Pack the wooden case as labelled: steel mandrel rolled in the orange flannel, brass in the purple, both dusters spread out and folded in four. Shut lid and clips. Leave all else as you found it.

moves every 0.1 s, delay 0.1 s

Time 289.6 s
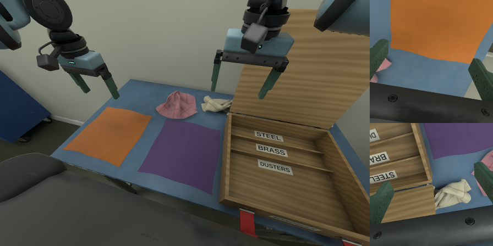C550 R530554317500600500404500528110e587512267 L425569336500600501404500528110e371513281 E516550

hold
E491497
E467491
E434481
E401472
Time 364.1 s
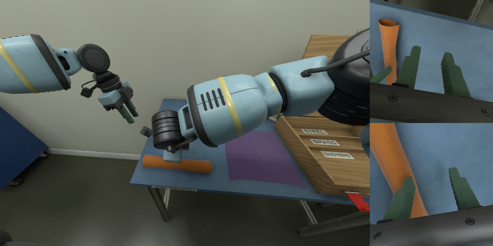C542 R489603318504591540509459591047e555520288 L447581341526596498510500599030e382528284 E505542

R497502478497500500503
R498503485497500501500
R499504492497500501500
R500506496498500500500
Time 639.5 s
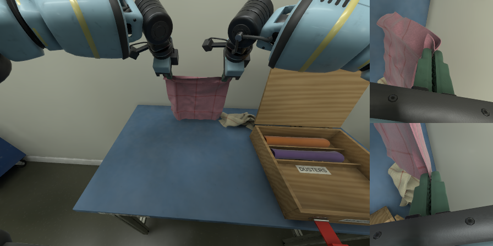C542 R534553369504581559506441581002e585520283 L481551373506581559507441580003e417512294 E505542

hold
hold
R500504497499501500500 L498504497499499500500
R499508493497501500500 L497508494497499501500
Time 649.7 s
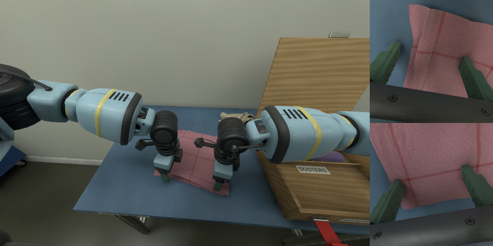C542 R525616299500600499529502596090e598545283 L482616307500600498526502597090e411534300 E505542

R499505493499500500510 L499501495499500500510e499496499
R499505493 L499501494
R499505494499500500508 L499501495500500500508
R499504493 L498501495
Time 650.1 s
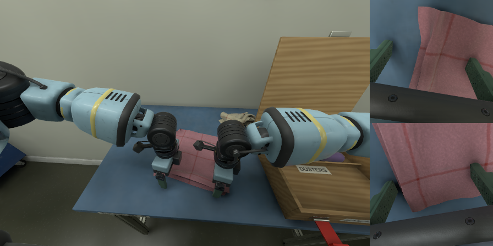C542 R525616297500600500529500596108e598544283 L482615304500600498526502597108e410532300 E505542

R499504494 L499501496
hold
hold
hold
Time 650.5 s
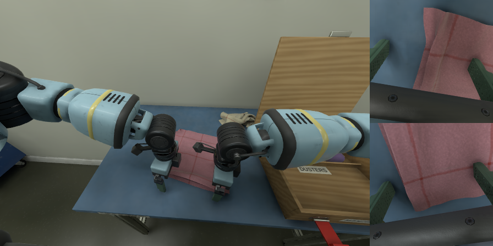C542 R524616296500600500529500596108e598544283 L481615303500600499526501597108e410532300 E505542

hold
R500499497498500500497e499496500 L500496499499500500497
R500494497498500500492 L500491499
R500488499498500500500 L500486501500500500493
R500486500499501500496 L500486501500500500491
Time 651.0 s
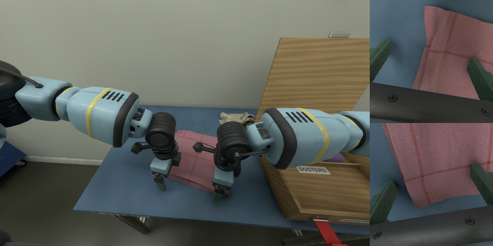C542 R524615295500600499529501596100e598543283 L481613303500600498526502597100e410532299 E505542

R499490500499507500500 L500490500
R499496500500513500497 L499496500500499500497
R499499499500515500500
R500499499500516500496 L500499501500500500496
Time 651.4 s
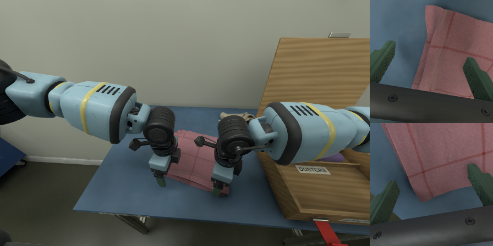C542 R524611295499600498543502590093e598541282 L481610303500600498525502597093e409530299 E505542

R499499499500516500500 L499499502
R499500498500516500497 L499499502500500500497
R498500498500516500500 L498500502
R498500498500516500496e497496501 L498500502500499500496
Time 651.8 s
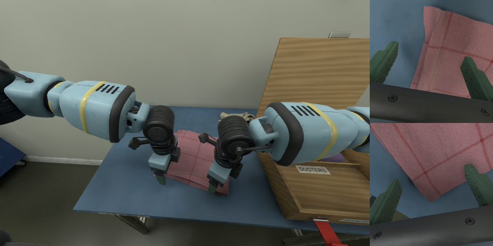C542 R524611294499600498562502579086e598542282 L481609304500600498525502597086e408530299 E505542

R498499497500515500500 L498500502
R498499497500515500497 L498499502501500500497
R497499498501516500500 L498499503501500500500
R497500497501516500496 L498500503500500500496
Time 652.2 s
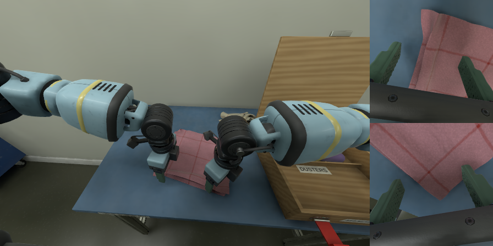C542 R523610293499600499580502559079e597540283 L480608305500600499524501597079e407529298 E505542

R497500497500516500500 L498500503
R497500497500516500497 L498500502500499500496
R498500497500515500500 L497500503
R498499497500515500496 L497500503500500500497
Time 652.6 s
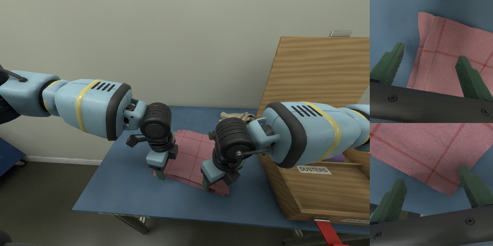C542 R522610292498600499591502541072e597540283 L479608306500600499524501597071e407529298 E505542

R498500497500516500500 L498500503
R497500497500516500497 L498500503501500500497
R497500497500516500500 L497499503501499500500
R498500497500516500496e496497501 L497499502500499500496
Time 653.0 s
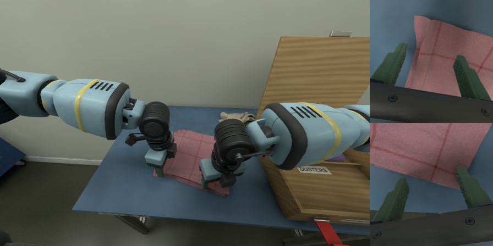C542 R520609290498600499598502518065e596540283 L478608307500600499524501597065e406530298 E505542

R498500497500515500500 L498500502
R498500497500515500496 L498500503500500500496
R498500497500516500500 L498500503
R498500498501516500497 L498500502501500500497
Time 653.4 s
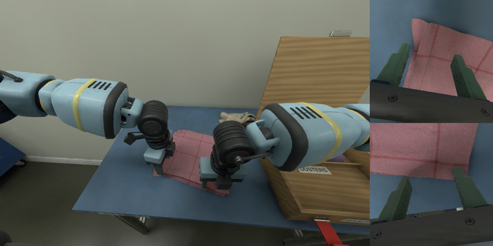C542 R520609289498600500600502495057e595539283 L477608308500600499523501597057e405530297 E505542

R498500498501516500500 L499500501
R499500498500516500496 L499500501500499500496
R499500499500515500500 L499500502
R499500499500515500497 L499501501500500500497
